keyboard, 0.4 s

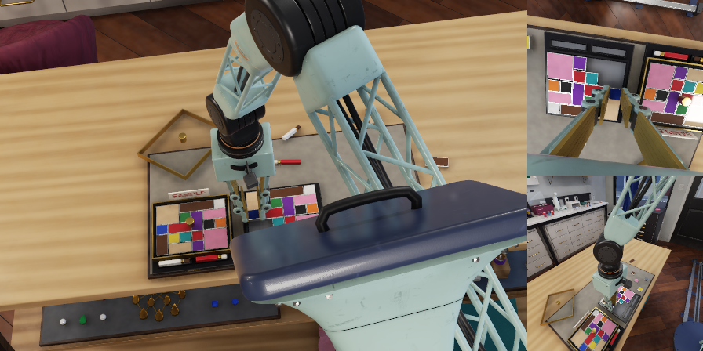R -144 1447 976, 0 100 0, -100 0 -8, 25. Base. Camera 2301, -7 80 59, 100 8 0

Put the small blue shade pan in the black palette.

> z15
